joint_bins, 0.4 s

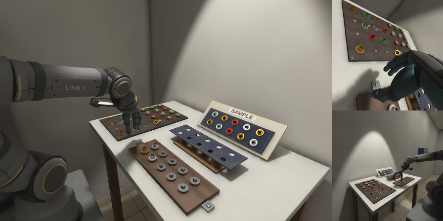R joints -39 -37 -31 135 0 46 -32, 339 61 60, -1 -1 -100, 77 64 -1, 43, tips 13 12 105, 18 67 106, 3 67 106. Torso joints 381. Base. Camera 106 -458 359, 54 75 -38, 81 -58 0

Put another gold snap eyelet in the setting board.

124 152 167 132 134 98 165 136 128 128 128 128 128 128 128 128 128 128 128 128 128
